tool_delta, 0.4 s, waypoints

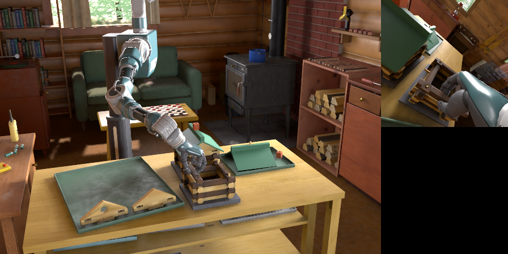R -3 696 1445, 2 100 -2, 96 -1 27, 17, tips 15 31 124, 24 62 125, 6 63 124, -10 43 56, -22 42 51. Base. Camera 810, -1 34 94, 100 2 0

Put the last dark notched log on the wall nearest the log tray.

R500499513500500500485t503513497i499492497m500494497r500500500l500500500 B500500500
